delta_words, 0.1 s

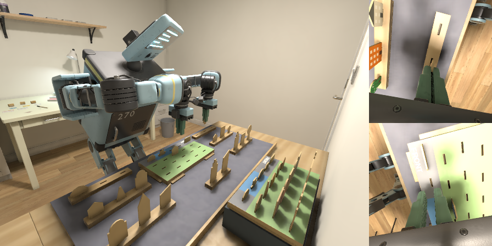R -10 342 771, 0 100 0, 76 0 -65, 14. L 127 342 948, 0 100 0, -76 0 65, 2. Base. Camera 444, 1 36 93, 100 -3 0

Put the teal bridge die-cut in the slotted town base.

R left 36 up 3 near 39 tipaway 0 L left 24 up 3 near 31 tipaway 0 close 2 B500500500
